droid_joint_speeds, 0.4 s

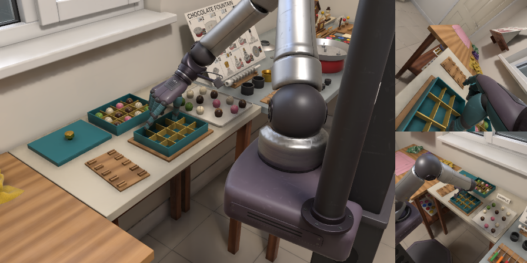R joints 63 49 38 102 27 48 -139, 483 -115 839, 27 11 -96, 17 97 16, 72, tips 15 -12 123, 15 105 123, 6 44 75, -10 40 66, -21 39 59. Torso joints 632. Camera -114 718 1430, 42 -74 -52, -86 -50 2

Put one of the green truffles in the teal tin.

[0.05, 0.01, -0.03, -0.03, 0.06, -0.03, 0.07, 0.53, 0.001, 0.041, 0.004, 0.000, -0.048, 0.002, 0.000, 0.000, 0.000, 0.000, 0.000, 0.000, 0.000, 0.000, 0.000, 0.000]
